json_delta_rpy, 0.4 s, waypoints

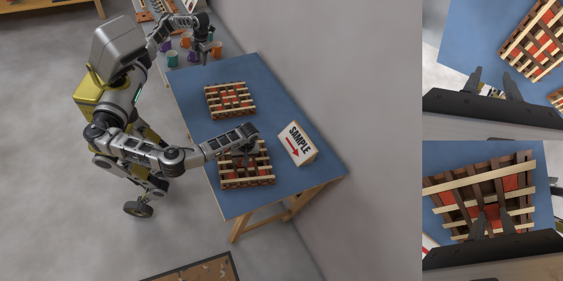R 576 -129 72, 0 0 -100, -96 -29 0, 30. L 313 351 192, 0 0 -100, 72 -69 0, 44. Base. Camera 499 -661 983, -6 56 -83, 99 16 3

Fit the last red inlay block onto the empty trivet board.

{"right": {"position": {"x": 0.2, "y": -1.6, "z": -8.0}, "rotation": {"roll": 0.0, "pitch": 0.0, "yaw": -0.5}, "grip": 0.00}, "base": {"forward": 0.1, "left": -0.1, "turn_left": 0.0}}
